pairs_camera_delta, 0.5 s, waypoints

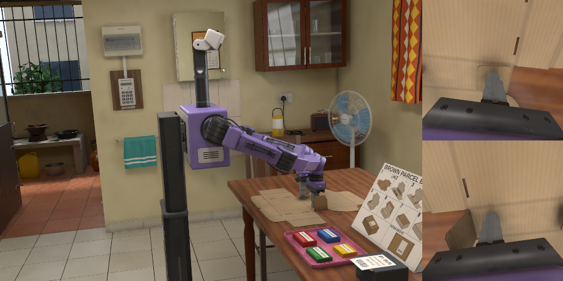R 495 308 2067, 1 99 17, -24 -16 96, 0. L 468 269 2216, 1 98 18, -11 -18 98, 0. Base. Camera 1476, -6 -98 -18

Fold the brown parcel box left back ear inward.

R: position x=-91 y=-22 z=-69 rotation rx=-1.3 ry=+0.0 rz=-0.1 | L: position x=-55 y=-68 z=-22 rotation rx=-0.3 ry=+0.1 rz=+0.0 | base forward=+0 left=+0 turn_left=+0.0
